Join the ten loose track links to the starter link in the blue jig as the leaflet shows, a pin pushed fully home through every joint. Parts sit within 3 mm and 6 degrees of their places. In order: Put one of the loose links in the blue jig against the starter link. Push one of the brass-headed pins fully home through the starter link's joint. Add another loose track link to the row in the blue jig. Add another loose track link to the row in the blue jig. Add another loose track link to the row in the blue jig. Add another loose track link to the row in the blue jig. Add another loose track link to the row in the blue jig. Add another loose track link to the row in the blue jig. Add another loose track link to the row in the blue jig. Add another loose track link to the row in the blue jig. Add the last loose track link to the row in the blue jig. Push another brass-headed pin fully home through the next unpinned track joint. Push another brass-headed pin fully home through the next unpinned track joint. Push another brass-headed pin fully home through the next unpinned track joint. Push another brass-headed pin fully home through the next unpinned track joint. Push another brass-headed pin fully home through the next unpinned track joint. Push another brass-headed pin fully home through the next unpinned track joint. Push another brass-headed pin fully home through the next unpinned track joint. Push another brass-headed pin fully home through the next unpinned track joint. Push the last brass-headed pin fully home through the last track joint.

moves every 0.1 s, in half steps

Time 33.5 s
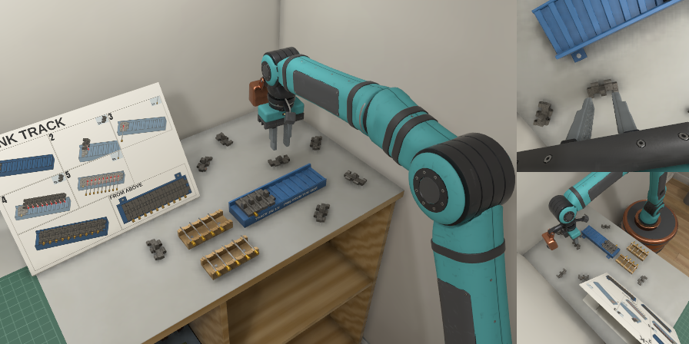C539 R516692511500600500409500458028

R504510502
R503502501
hold
hold
R500516500500500500496
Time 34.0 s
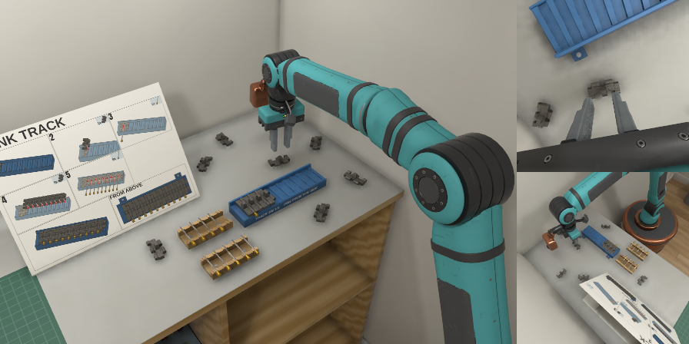C539 R516694511500600500409500458028

R499534498
R499548498
R501546497
R502534499
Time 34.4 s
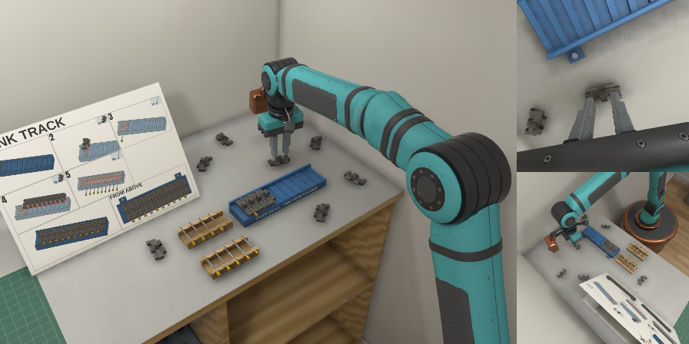C539 R516700512500600500409500458024

R503524498
R502512499
hold
hold
